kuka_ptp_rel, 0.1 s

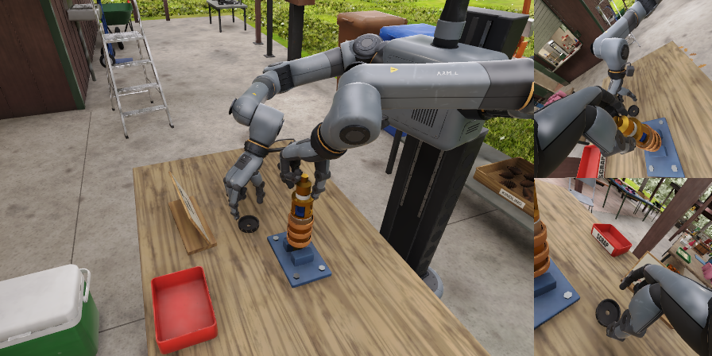R joints 58 48 -51 88 -126 65 -136, 630 -61 68, -3 10 -99, 99 13 -2, 45, tips 17 4 124, 27 88 125, 6 44 75, -13 41 66. L joints 106 67 -95 96 137 -55 -44, 584 104 217, 0 1 -100, -15 99 1, 40, tips 17 -18 124, 26 -75 125, 6 -75 124, -13 -40 67. Torso joints 603. Base. Camera 947 519 625, -45 -68 -58, -84 54 1

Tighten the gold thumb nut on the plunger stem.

R: PTP_REL {A1 0.04, A2 -0.07, A3 -0.03, A4 -0.05, A5 -0.04, A6 0.03, A7 0.02}
R: GRIP(45.0)
L: PTP_REL {A1 4.74, A2 0.80, A3 -5.93, A4 4.67, A5 -6.89, A6 5.59, A7 14.58}
L: GRIP(40.6)
